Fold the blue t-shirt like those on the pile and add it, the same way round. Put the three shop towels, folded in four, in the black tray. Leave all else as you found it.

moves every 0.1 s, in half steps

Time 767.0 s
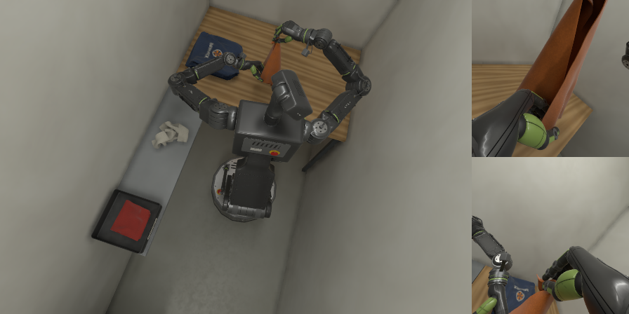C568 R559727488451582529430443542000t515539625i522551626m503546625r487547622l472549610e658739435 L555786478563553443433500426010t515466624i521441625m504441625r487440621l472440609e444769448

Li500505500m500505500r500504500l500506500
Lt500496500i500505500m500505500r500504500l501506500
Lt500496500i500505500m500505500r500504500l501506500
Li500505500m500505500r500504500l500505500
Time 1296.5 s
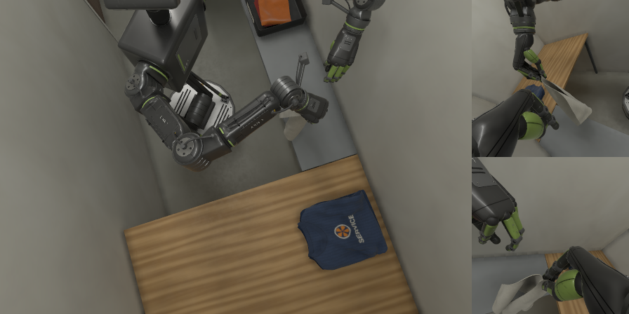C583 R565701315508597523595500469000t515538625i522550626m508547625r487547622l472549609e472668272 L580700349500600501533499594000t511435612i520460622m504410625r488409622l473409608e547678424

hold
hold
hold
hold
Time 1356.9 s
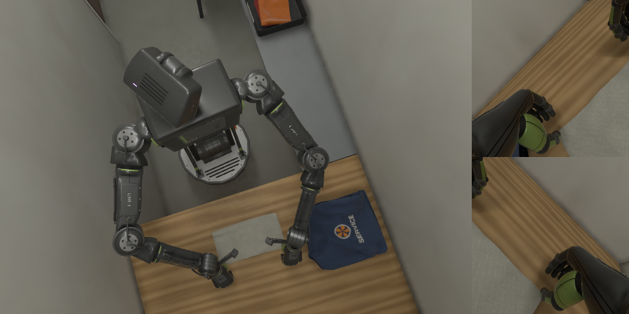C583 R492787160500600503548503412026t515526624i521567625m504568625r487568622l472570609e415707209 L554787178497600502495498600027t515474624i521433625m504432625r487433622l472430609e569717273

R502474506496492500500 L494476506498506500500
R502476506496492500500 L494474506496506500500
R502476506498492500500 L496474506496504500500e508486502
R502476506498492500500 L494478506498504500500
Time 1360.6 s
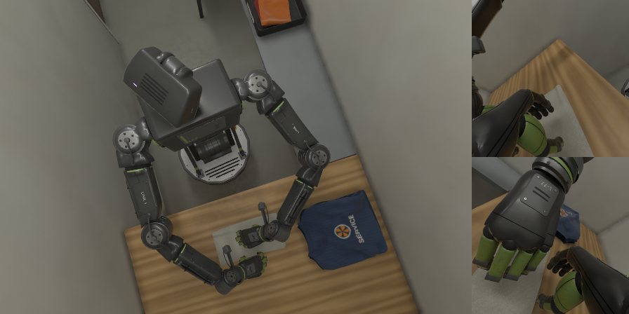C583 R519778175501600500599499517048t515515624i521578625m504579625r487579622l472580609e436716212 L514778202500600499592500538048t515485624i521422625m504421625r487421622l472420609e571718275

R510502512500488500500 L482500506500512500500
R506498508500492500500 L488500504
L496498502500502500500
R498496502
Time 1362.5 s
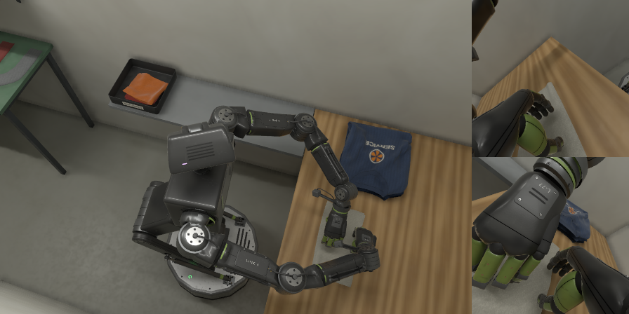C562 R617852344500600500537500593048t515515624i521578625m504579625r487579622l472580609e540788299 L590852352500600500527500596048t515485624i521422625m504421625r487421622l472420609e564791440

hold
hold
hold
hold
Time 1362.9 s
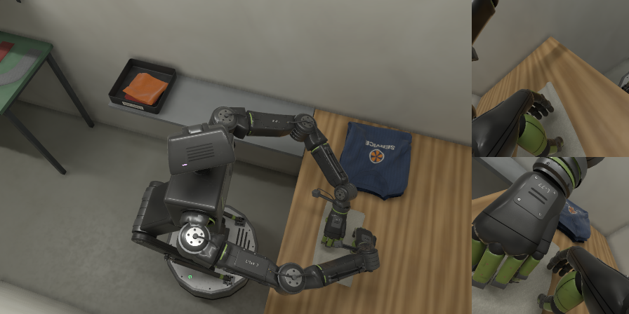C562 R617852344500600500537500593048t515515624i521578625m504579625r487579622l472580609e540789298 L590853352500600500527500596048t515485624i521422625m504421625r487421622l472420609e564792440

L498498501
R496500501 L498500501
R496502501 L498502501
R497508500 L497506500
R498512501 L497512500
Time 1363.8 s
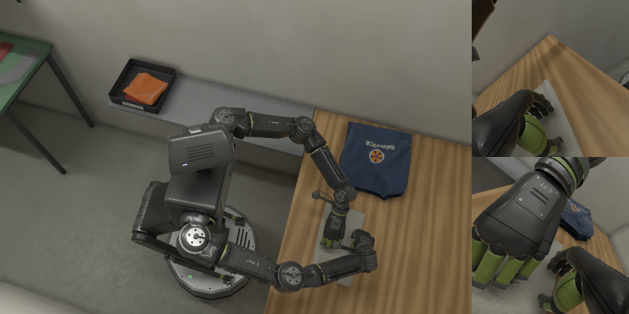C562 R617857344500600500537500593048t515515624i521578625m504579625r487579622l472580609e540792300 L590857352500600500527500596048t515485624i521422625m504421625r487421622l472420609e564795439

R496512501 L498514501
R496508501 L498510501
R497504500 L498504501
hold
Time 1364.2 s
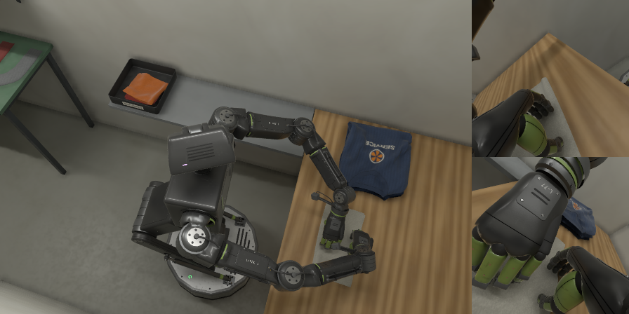C562 R616860344500600500537500593048t515515624i521578625m504579625r487579622l472580609e540794301 L590860352500600500527500596048t515485624i521422625m504421625r487421622l472420609e563796438

L497498500
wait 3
L498498501
R496500501 L498500501
R496504501 L498502501
R497506500 L498504501
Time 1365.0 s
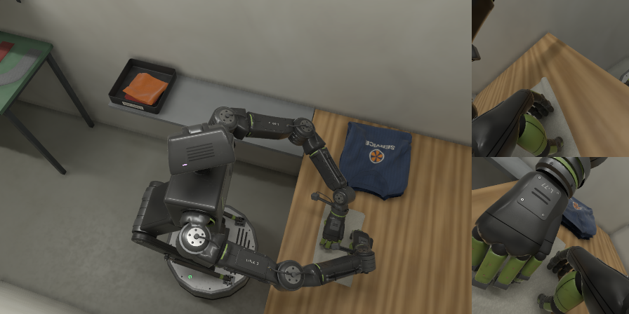C562 R616861344500600500537500593048t515515624i521578625m504579625r487579622l472580609e540794302 L590860352500600500527500596048t515485624i521422625m504421625r487421622l472420609e563797438

R498504501 L497504500
R497504502 L497504500
R496504501 L497504500
hold
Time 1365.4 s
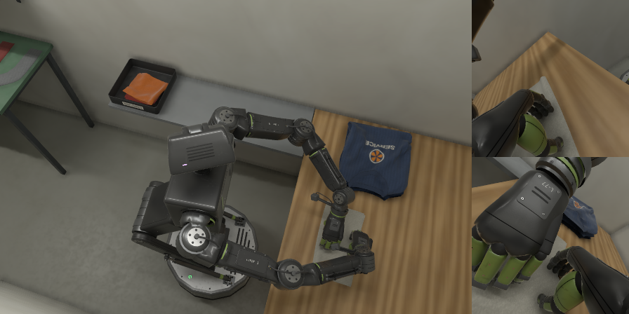C562 R616862344500600500537500593048t515516624i521578625m504578625r487579622l472580609e540795303 L590862352500600500527500596048t515485624i521422625m504421625r487421622l472420609e563797438

hold
L498498501
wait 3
R497502500 L498502501
R497504500 L498504501
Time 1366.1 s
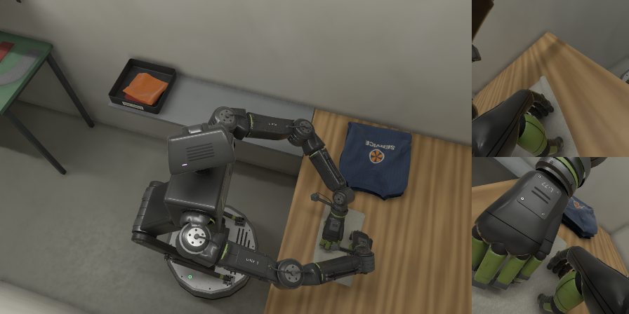C562 R617862344500600501537499593048t515516624i521578625m504578625r487579622l472580609e540795303 L590862352500600500527500596048t515485624i521422625m504422625r487421622l472420609e563798438

R496506501t500499500 L497504500
L498506501
R497506500498500501500m499501500
hold
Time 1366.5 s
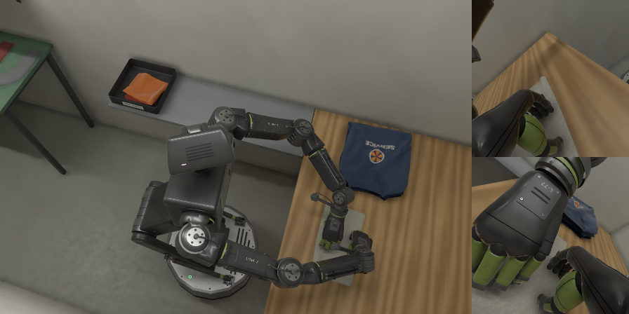C562 R617862344500600500537500593048t515515624i521578625m504578625r487579622l472580609e540795304 L590862352500600499527501596048t515485624i521422625m504422625r487421622l472420609e563798437

Rt500500501
Rm500501501
hold
Rm500501501
Rt500505500i500495500m500496501r500495500l500495500 Lt500494500i500505500m500504500r500505500l500504500
Lm500505500
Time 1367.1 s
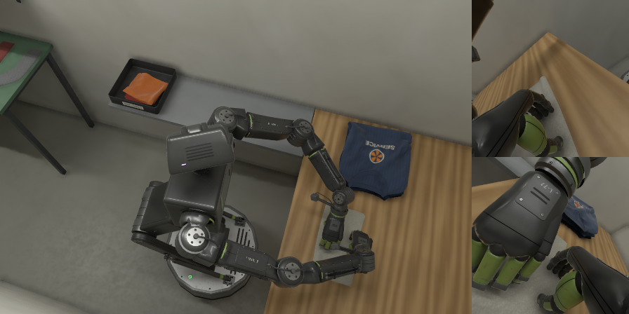C562 R617862344500600500537500593044t515516625i521575625m504576625r487576622l472578609e540795304 L590862352500600499527501596044t515482624i521424625m504424625r487424622l472422609e563798437

Rt500506499m500495500r500495500l500495500 Lr500505500l500504500
Rt500506499i500496500m500495500r500495500l500495500 L497506502t500496500i500505500m500504500r500506500l500504500
Ri500496500m500495500r500495500l500495500 Lt500496500m500504500r500506500l500504500
Rt500504500i500496500m500495500r500495500l500495500 Li500505500m500504500r500506500l500504500
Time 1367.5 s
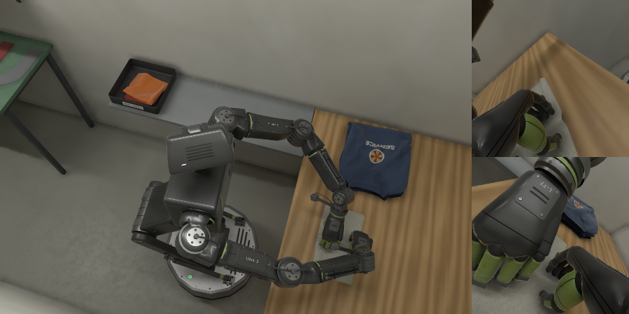C562 R617862344500600500537500593034t515521624i521570625m504571625r487570622l472571609e540795304 L590862351500600499527501596035t515478624i521428625m504429625r487431622l473427609e563798437

Rt500504500i500496500m500496500r500495500l500495500 Lt500496500i500505500m500504500r500506500l500505500
R494506499t500504500i500496500m500496500r500495500l500495500 Lt500496500i500505500m500504500r500506500l500505500
Rt500505500i500496500m500496500r500495500l500495500 Lt500496500i500505500m500504500r500506500l500505500
Rt500505500i500496500m500496500r500495500l500495500 Lt500495500i500505500m500504500r500506500l500505500
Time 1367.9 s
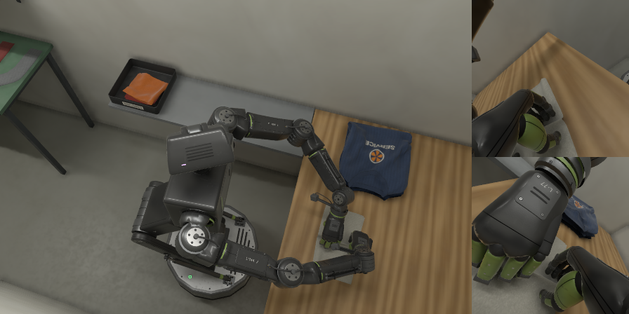C562 R616862344500600500537500593027t515524624i521565625m504566625r487563622l472565609e540795304 L590862351500600499527501596026t515474624i521433625m504434625r487439622l473433609e563798437

Rt500505500i500496500m500496501r500494500l501495500 Lt500495500i500505500m500504500r500506500l500505500
Rt500506500i500496500m500496501r500494500l501495500 Lt500495500i500505500m500504500r500506500l500506500
Rt500506500i500496500m500496500r500494500l500495500 Lt500495500i500505500m500504500r500506500l500506500
Rt500507500i500496500m500495500r500494500l500495500 Lt500495500i500505500m500505500r500506500l500506500
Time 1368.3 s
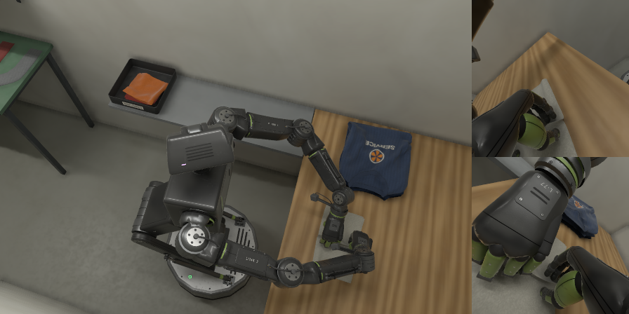C562 R616862344500600500537500593019t515527625i521561625m504561625r487557622l473559609e540795304 L590862351500600499527501596017t515469625i521438625m504438625r487446622l473440609e563798437

Rt500507499i500495500m500495500r500494500l500495500 Lt500494500i500505500m500505500r500506499l500506500
Rt500508499i500495500m500495500r500494500l500495500 Lt500494500i500506500m500505500r500506499l500506500
R497506500t500508499i500495500m500495500r500494499l500495500 Lt500493500i500506500m500505500l500506500
Rt500502500i500494500m500495500l500495500 Lt501492499i500507499m500505500l500506500
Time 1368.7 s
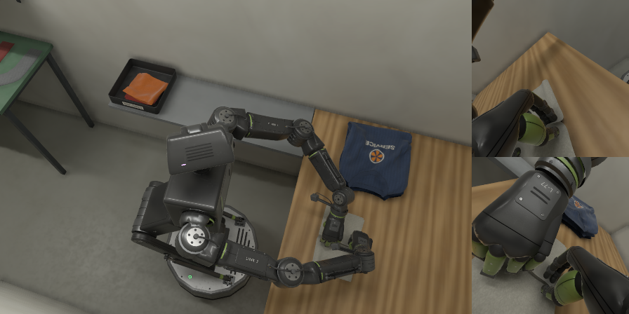C562 R617862344500600500537500593008t515532625i521556626m504555625r487548622l472552609e540795304 L590862351500600499527501596008t514466626i521442627m504444626r487452622l472448610e563798437

Ri500493499m500495500 L498506504t501494499i500502499m500506500
Ri500492499m500494500r500499500 Lt501496499m500506500
Rt500502499i500495499m500494500 Lt501487496i499507498m500503498r501500500l500499500
Rt500507499i499497499m500499499 Lt503474490i499514495m501505496
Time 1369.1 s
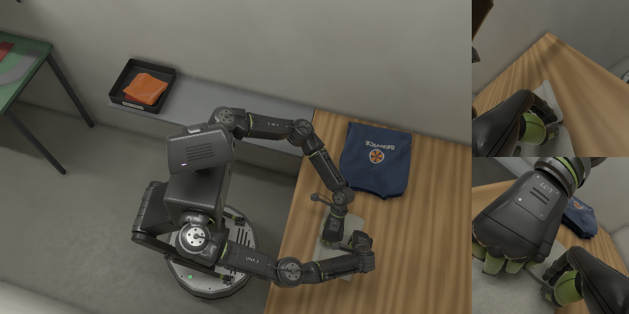C562 R617862344500600500537500593007t515529625i522552626m503551626r487547621l472549609e540795304 L590862351500600499527501596005t514465625i521444626m504447626r487452622l472451610e563798437

Rt501521494i499491496m501496497 Lt505463483i498520492m501508495
R495506496t503533488i498485493m501493496 Lt506462481i498520491m501509495
Rt504540482i498481491m501490495 L497506502
Rm501490495 Li493514493m500510495l500501500
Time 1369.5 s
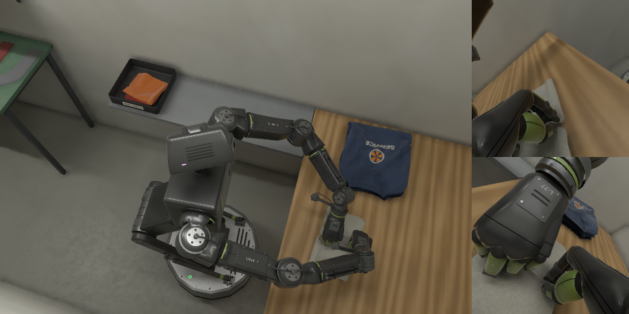C562 R616862344500600500537500593000t515535625i520550625m504550625r487547621l472549609e540795304 L590862352500600500527500596000t513459624i525450625m504446625r488451622l472450610e563798437

Rt505538482i500481491
Ri499479490m501489495 Lm501510496
Ri498479490 Li497517492
Rt504537481m501488494
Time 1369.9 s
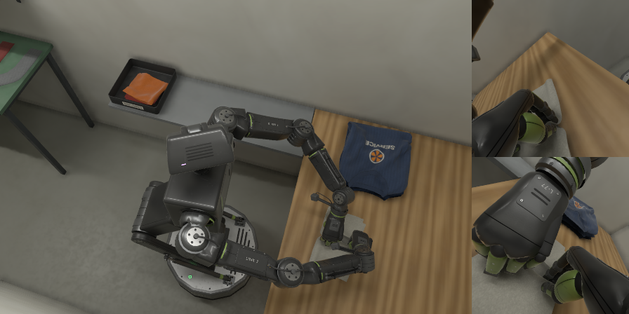C562 R616862344500600500537500593000t516535625i521551626m502550626r487547621l472549609e540795304 L590862352500600500527500596000t511459624i521449625m503446625r488451622l472451610e563798437

Rt504538481
Ri497478489 Lt509465481r500502500
R496508498
L498506501
Lr500501499
R496506498
hold
L498504501
hold
R496508498 L498506501
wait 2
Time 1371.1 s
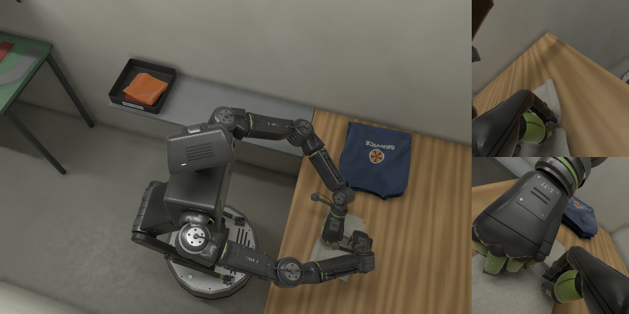C562 R617862344500600500537500593000t517536625i522551626m502550625r487547621l472549609e540795304 L590862352500600500527500596000t510459624i520449625m503446625r487452622l472451610e563798437

R498498501500500500500 L500498500500500500500
hold
hold
L496500501
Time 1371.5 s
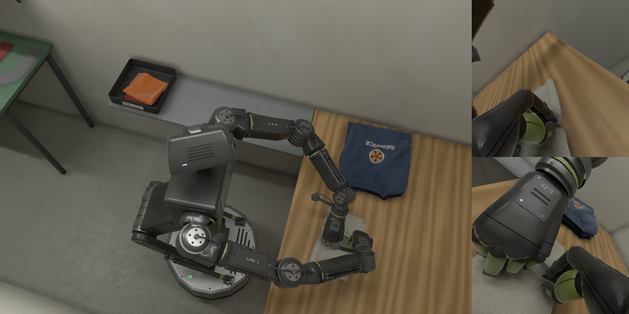C562 R617862344500600500537500593000t517536625i522551626m502550625r487547621l472549609e540795304 L590862352499600500527500596000t510459624i520448625m503446625r487452622l472451610e563798437

hold
R496498501 L498498501
hold
R497498500
Lt509465482
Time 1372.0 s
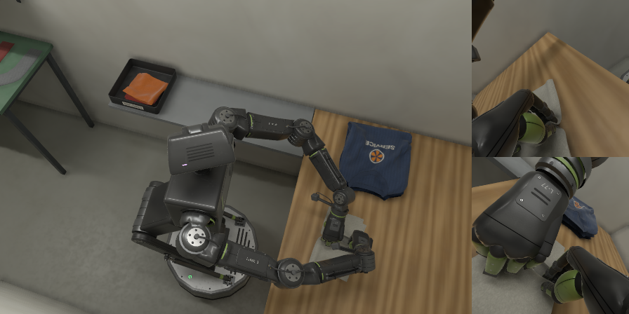C562 R617862344500600500537500593000t517536625i522551626m502550625r487547621l472549609e540795304 L590862352499600500527500596000t510459624i520448625m503446625r487452622l472451610e563798438

Ri496478490m503489495
Rt501526489i498488495m503497498r499508502l498506501 Lt507477489i500509495m501503497r499494501l498494501
Rt499501498i499510501m501514501r498521502l497520502 Lt505503499i501488501m501488500r499483502l497483502
Rt498480499i499527500m501528500r500534501l499528501 Lt505526501i501475501m501476500r498470500l499471500
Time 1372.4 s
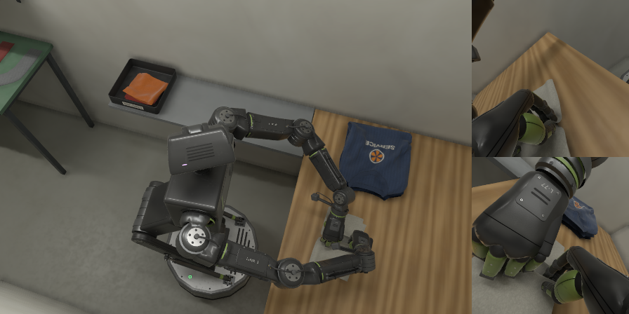C562 R617862344500600500537500593005t516537624i522556626m503558626r486562623l469563611e540795304 L590862352500600500527500596005t512460623i521441625m504438625r486440623l470438611e563798438

Rt498473500i499526499m501528499r501522499l502526499 Lt505532501i500478500r501478499l501477499
Rt499478500i499517498m502521498r502509498 Li500479499m500485500r502489498
Rt500491500i500509499m502514498r501505498l502507498 Lt500509500r502493499l502492499
Rt500498500m501504500l501502499 Li500496500l501495499
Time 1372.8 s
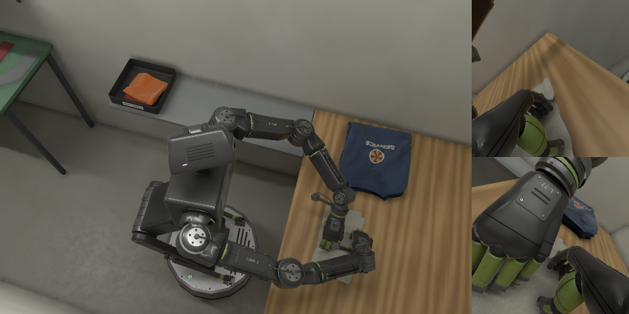C562 R617862344500600500537500593055t515512624i521579625m505584624r488579622l472583610e540795304 L590862352500600500527500596055t515488624i521417625m504419625r488422622l472419610e563798438

Rm500498501r500503500
Rt500501500m499495501 Li500502500
hold
hold
hold
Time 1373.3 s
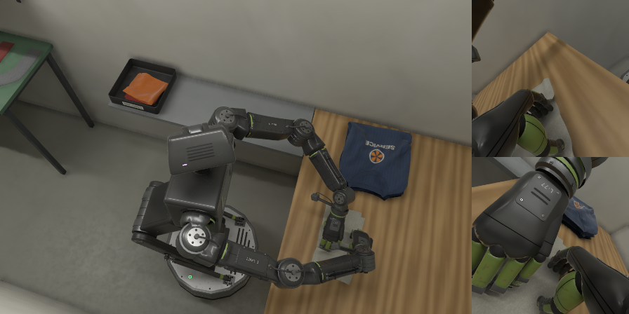C562 R617862344500600500537500593054t515512624i521581625m504581625r488582622l472584609e540795304 L590862352500600500527500596055t515488625i521419625m504418625r488418622l472416609e563798438

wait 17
R494496499 L496496501
R495494496 L496494501
R495486496 L497486502502500499500
R496478501 L498478501
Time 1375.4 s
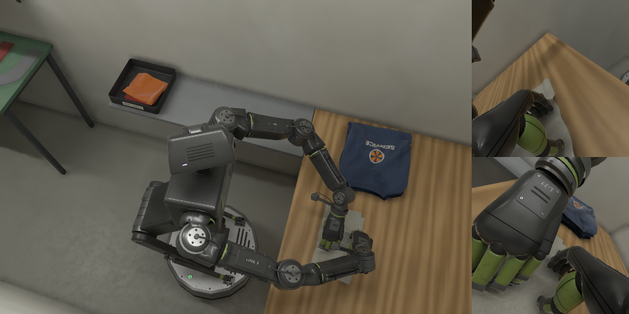C562 R616861344500600500537500593054t515512624i521581625m504581625r488582622l472584609e540794302 L590861352500600500527500596055t515488625i521419625m504418625r488418622l472416609e563797438

R496472501 L498472501500498500500
R497468500500502500500 L498468501500494500500
R499466498 L498468504500492500500
R502468499499502498500 L498470504500492500500
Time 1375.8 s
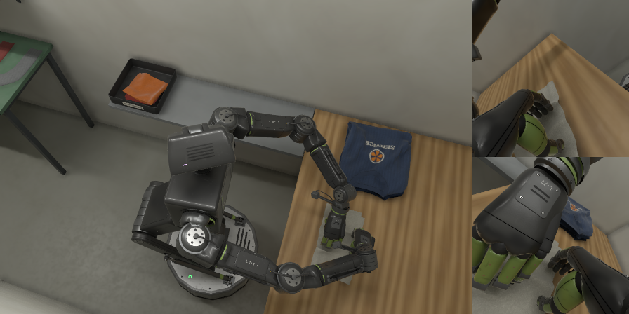C562 R617856344500600500538500593054t515512624i521581625m504581625r488582622l472584609e540792299 L590855352500600500525500597055t515488625i521419625m504418625r488418622l472416609e564794440

R502470499 L496468505500494500500
R502468496500502500500 L497468507500494500500
R504468495 L497470510500492500500
R505470494500502500500 L497470510499492498500
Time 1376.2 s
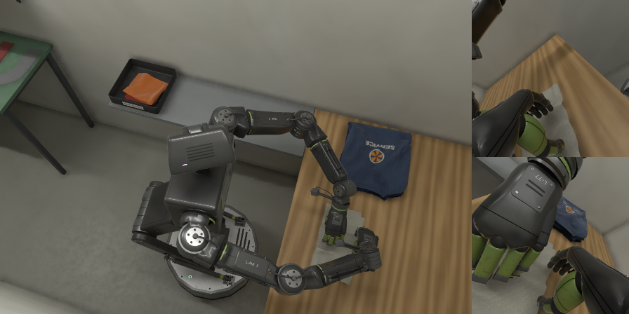C562 R618849343500600500539500592054t515512624i521581625m504581625r488582622l472584609e540788298 L590848353500600500519500598055t515488625i521419625m504418625r488418622l472416609e564791443

R504472495500502500500 L497474510499494498500
R504472495500502500500 L494476509500494500500e503482510
R504478495 L496480508
R502484496 L496484505500496500500
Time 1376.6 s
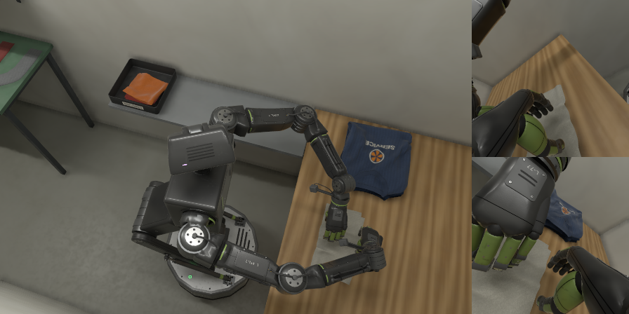C562 R619844342500600500540500592054t515512624i521581625m504581625r488582622l472584609e541786298 L589844355500600500515500599055t515488625i521419625m504418625r488418622l472416609e564787447

R500490497 L498492504
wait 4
L497498500
hold
hold
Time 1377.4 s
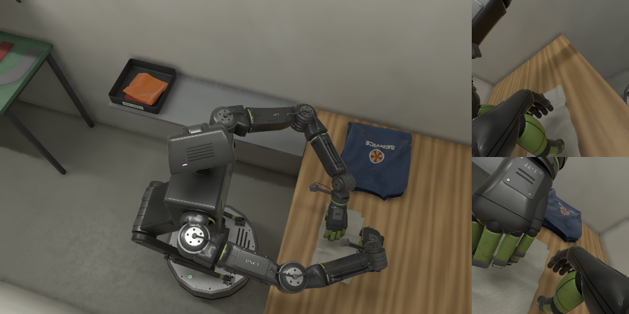C562 R620843341500600500540500592054t515512624i521581625m504581625r488582622l472584609e541785299 L589843356500600500513500599055t515488625i521419625m504418625r488418622l472416609e564787447

R494502502t500501500i500499500r500498500l500498500 L498502497500502500500r500502500l500502500
R491506504t501506500i500497500m500499500 L498508494500504500500t500494499i500503500m500502500
R489512505502498499500t500501500i500499500m500500501 L499512491498506501500t500498499i500502500
R487514506t500506500i500497500m500498500 L499514491498506501500t500493499i500504500m500502500
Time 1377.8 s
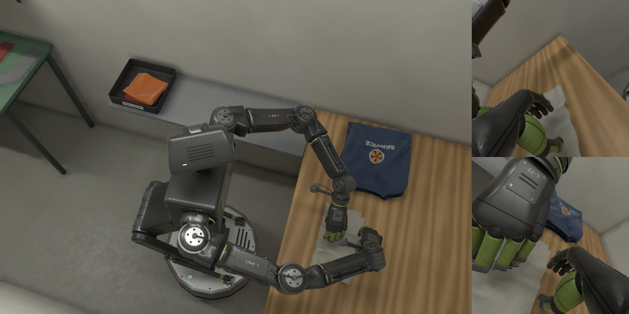C562 R619845342500600500540500592050t515516624i521580625m504581625r488580622l472582609e540787298 L589845355500600500516500599050t515485624i521420625m504420625r488420622l472418609e564788446

R487518509504498499500t500499500i500500501 L499518491497508500500t500501500i500500501
R487520509504496499500 L500520493497510500500
R487522506503496498500t500497500i500501500e501510502 L500522493497510500500i500499500
R489522505502496499500 L498522494497510500500
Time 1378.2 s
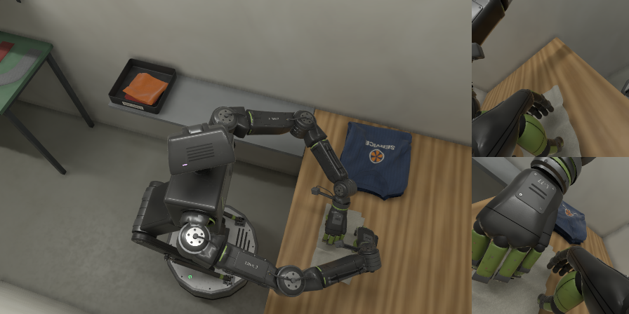C562 R617849344501600503537497593049t515515624i521580626m504579625r488580622l472582609e539789297 L590849353499600498523502597050t515485624i521421626m504421625r488420622l472418609e564792443

R491520504502496499500 L500522497498508501500
R491522504 L499524498498506501500
R494522502 L499524498
R496524501 L500522500
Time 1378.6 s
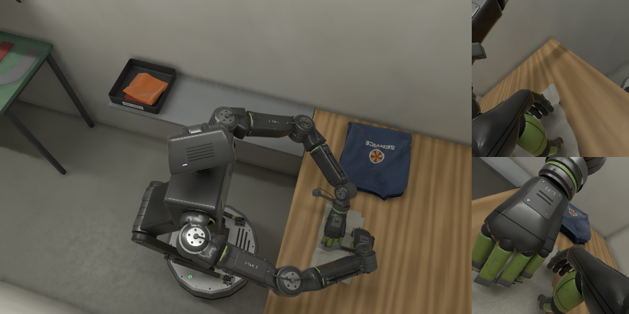C562 R616855344502600503536496593050t515515624i521580625m504579625r488580622l472582609e539792297 L590855352499600497527504596050t515485624i521421625m504421625r488420622l472418609e563796440

R496522501 L500520500
R496518501 L498518501
R496514501 L498516501
R496510501 L498512501
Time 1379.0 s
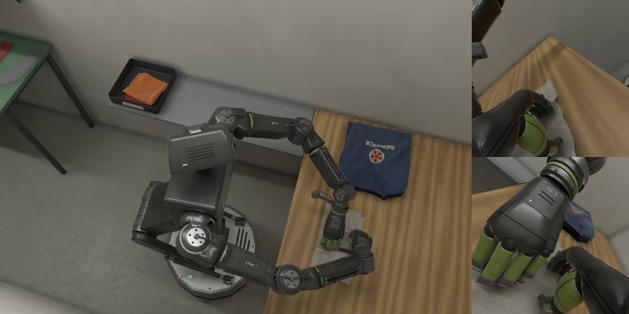C562 R615859344501600503536496593050t515515624i521580625m504579625r488580622l472582609e539795299 L590859352499600497527504596050t515485624i521421625m504421625r488420622l472418609e563798440

R498504501
hold
hold
hold
R496500501 L497500500
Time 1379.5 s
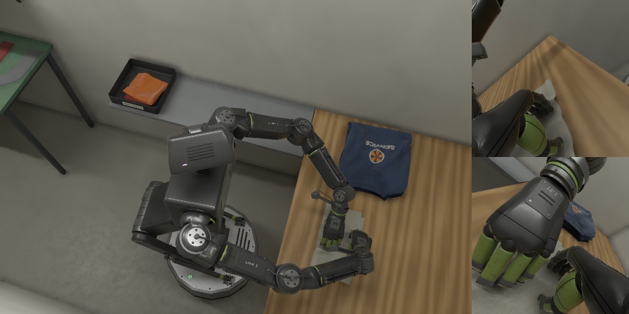C562 R616860345501600503536496593050t515515624i521580625m504579625r488580622l472582609e539795300 L590860352499600497527504596050t515485624i521421625m504421625r488420622l472418609e562799439

R496502501 L497502500
R497506500 L497504500
R497506500 L498504501
R497506502 L498506501
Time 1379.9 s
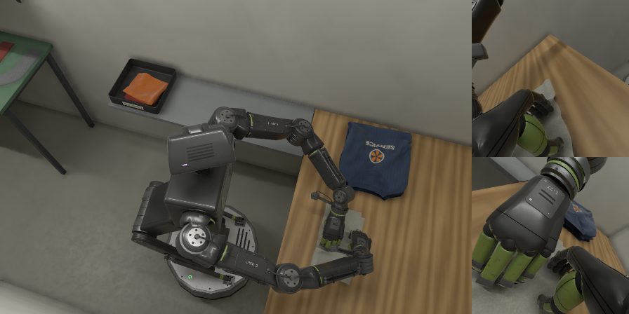C562 R615862344501600503536496593050t515515624i521580625m504579625r488580622l472582609e539796300 L590861352499600497527504596050t515485624i521421625m504421625r488420622l472418609e562799439

R497506502 L497506500
R496506501 L497506500
R496508501 L498506501
R497508500 L498506501
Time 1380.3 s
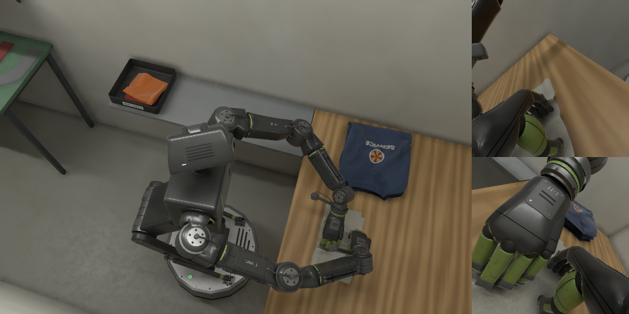C562 R615862345502600503536496593051t514513624i521580625m504579625r488580622l472582609e539796301 L590862352499600497527503596051t515486624i521421625m504421625r488420622l472418609e562800439

hold
L498508501
Rt501502500 Lt500499501
hold
Rt501502501
R496508501
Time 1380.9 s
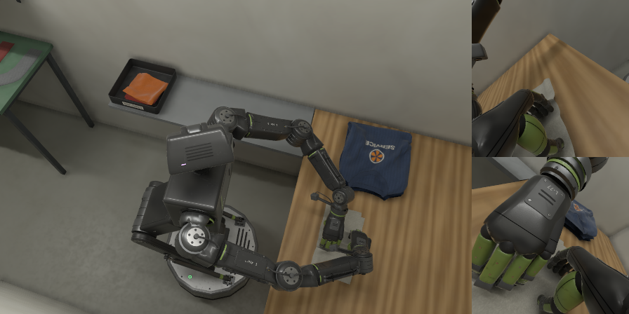C562 R616862345502600503536497593051t515514624i521580625m504579625r488580622l472582609e539796302 L590862352499600497527503596051t515487625i521421625m504421625r488420622l472418609e562800438

L498508504t500498500
hold
hold
Rt501502500 L498506501500502500500
hold
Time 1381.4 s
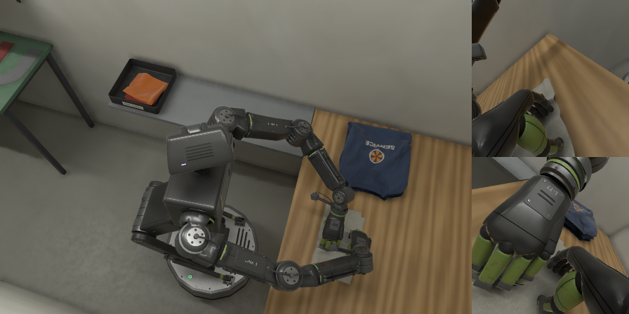C562 R616862345502600503536497593051t515514625i521580625m504579625r488580622l472582609e539796302 L590862352500600498527502596050t515486625i521421625m504421625r488420622l472418609e562800438

R494508499500500500500 L498506501503500500500t499498500
hold
R497506500 L498506501500500500500
Lt499499499
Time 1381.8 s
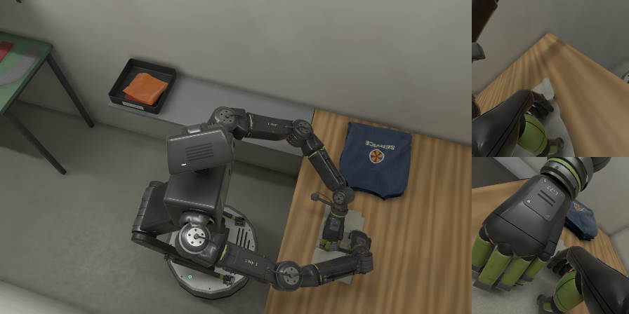C562 R616862345502600502536498593050t515514625i521580625m504579625r488580622l472582609e539796302 L590862352500600499527501596050t515486625i521421625m504421625r488420622l472418609e562799438

R496506501
Rt500502499
Lt500499500
hold
R496506501
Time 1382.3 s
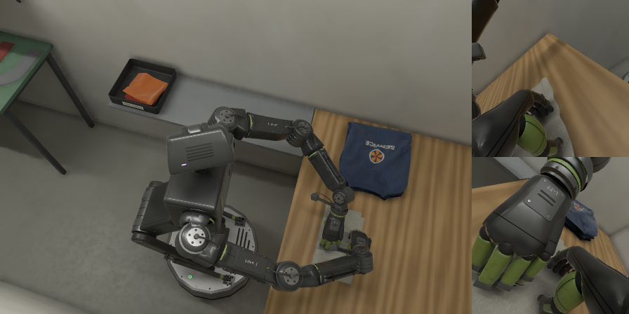C562 R616862345502600502536498593050t515514624i521580625m504579625r488580622l472582609e539796302 L590862352499600498527502596050t515485624i521421625m504421625r488420622l472418609e562799438

hold
R496506501501500502500
Rt501502501 L497508502
R496506501500500500500 Lt500499501m499499501
R496508501m500501501
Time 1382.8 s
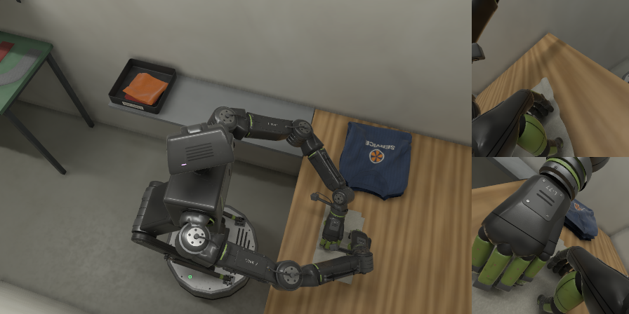C562 R616862345501600502536498593050t515514624i521580625m504579625r488580622l472582609e539796302 L590862352500600498527502596050t514486624i521421625m504421625r488420622l472418609e562800438

hold
R496508501t501502500 L500508503t501499500m500499500
R496508501501500502500
L500506503t501500500
